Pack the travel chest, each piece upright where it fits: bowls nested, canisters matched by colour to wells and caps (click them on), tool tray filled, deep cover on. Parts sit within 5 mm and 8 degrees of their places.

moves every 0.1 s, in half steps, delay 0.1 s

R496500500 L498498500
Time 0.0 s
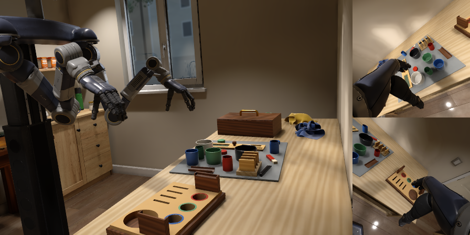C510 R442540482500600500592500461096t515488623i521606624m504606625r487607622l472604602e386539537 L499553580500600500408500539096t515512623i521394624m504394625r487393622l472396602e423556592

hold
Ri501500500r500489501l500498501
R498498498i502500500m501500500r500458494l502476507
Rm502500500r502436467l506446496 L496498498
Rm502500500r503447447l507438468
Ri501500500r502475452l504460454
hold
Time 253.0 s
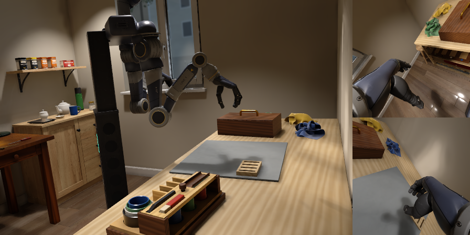C510 R556553573501600497600500504038t515520624i521573625m504573625r488574622l473576609e478559571 L481545725500600500416500446096t515512623i521394624m504394625r487393622l472396602e440560681

R539498598502466498500
R539498598502466498500
R539498596502466500500
R539500596504468500500
R539502596504468500500
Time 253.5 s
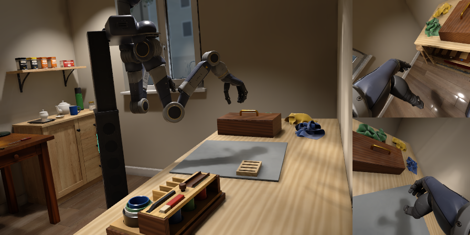C510 R567552601501600498593500536038t515520624i521573625m504573625r488574622l473576609e492556567 L481545725500600500416500446096t515512623i521394624m504394625r487393622l472396602e440560681

R539502596502470500500
R541502596502472498500
R541504596502472498500
R539506596502472500500e559464519
R539508596502474500500
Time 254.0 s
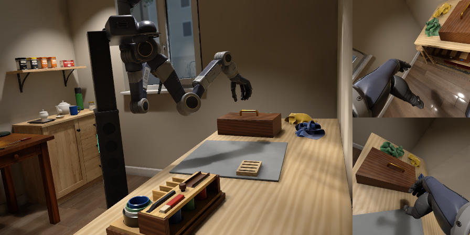C510 R579554628500600499579501561038t515520624i521573625m504573625r488574622l473576609e510548570 L481545725500600500416500446096t515512623i521394624m504394625r487393622l472396602e440560681

R541510594502476498500
R541514594504476498500
R539518594504478498500
R540524592502480498500
R540528590502482498500
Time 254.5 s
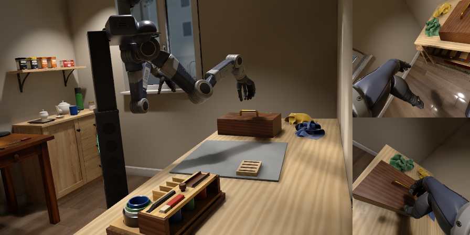C510 R590558655500600500563500578038t515520624i521573625m504573625r488574622l473576609e524537581 L481545725500600500416500446096t515512623i521394624m504394625r487393622l472396602e440559680

R532534576502486500500
R525540557502490498500
R516538535502492498500
R507530514
R502518502502498498500
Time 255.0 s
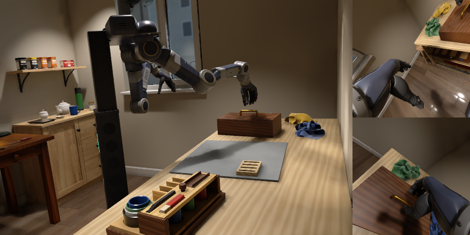C510 R598568672499600499553501585038t515520624i521573625m504573625r488574622l473576609e530526596 L481545725500600500416500446096t515512623i521394624m504394625r487393622l472396602e439559680

hold
hold
hold
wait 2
R498498496
R500498494
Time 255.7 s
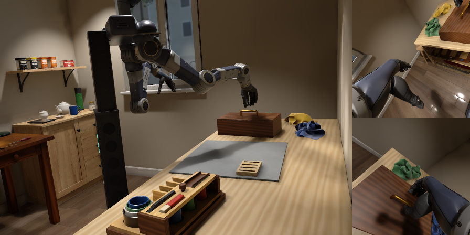C510 R598570672500600500553500585038t515520624i521573625m504573625r488574622l473576609e530527596 L481545725500600500416500446096t515512623i521394624m504394625r487393622l472396602e440559680

hold
R498498498
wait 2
R496506498
R496518496
R496532496
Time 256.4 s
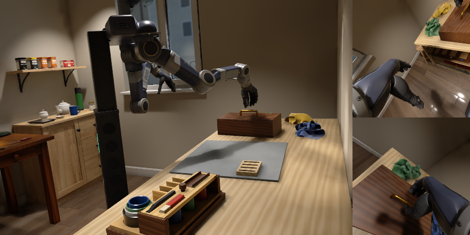C510 R598571672500600500553500585038t515520624i521573625m504573625r488574622l473576609e530527596 L481545725500600500416500446096t515512623i521394624m504394625r487393622l472396602e440559681

R496540498
R498538498
R498528498t500501500i500499500m500498500r500498500
R498516500t500504500i500496500m500495500r500495500l500496500
R498506500m500495500r500495500
